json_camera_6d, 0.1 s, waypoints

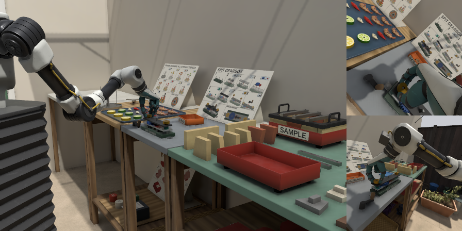R -118 -5 1594, 1 98 21, 68 -16 71, 20, tips 15 29 124, 24 64 125, 7 65 124, -10 40 61, -21 40 55. Base. Camera 386, -1 -98 -20
{"arm": {"position": [-0.118, -0.005, 1.594], "rotation": [-0.729, -0.138, 0.670, 0.684, -0.158, 0.712], "gripper": 0.020, "thumb": [0.015, 0.029, 0.124], "index": [0.024, 0.064, 0.125], "middle": [0.007, 0.065, 0.124], "ring": [-0.010, 0.040, 0.061], "little": [-0.021, 0.040, 0.055]}, "base": [0.000, 0.000, 0.000]}

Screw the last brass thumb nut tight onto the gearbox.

{"arm": {"position": [-0.117, -0.006, 1.594], "rotation": [-0.079, -0.204, 0.976, 0.997, -0.024, 0.076], "gripper": 0.006, "thumb": [0.018, 0.056, 0.113], "index": [0.022, 0.050, 0.121], "middle": [0.006, 0.052, 0.119], "ring": [-0.010, 0.040, 0.058], "little": [-0.021, 0.040, 0.053]}, "base": [0.000, 0.000, 0.000]}
